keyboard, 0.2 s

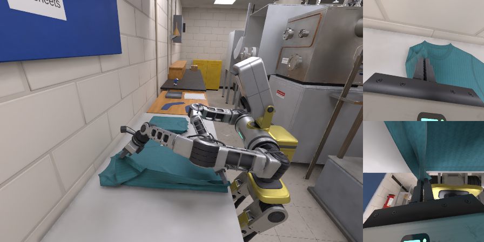R 233 583 613, 47 86 -22, 2 24 97, 5. L -269 487 668, -67 73 12, 18 0 98, 3. Base. Camera 1501, 2 41 91, 100 -4 0

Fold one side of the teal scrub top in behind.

R> a1 f1 w3 q1 z2 L> d1 f5 w9 e2 x3
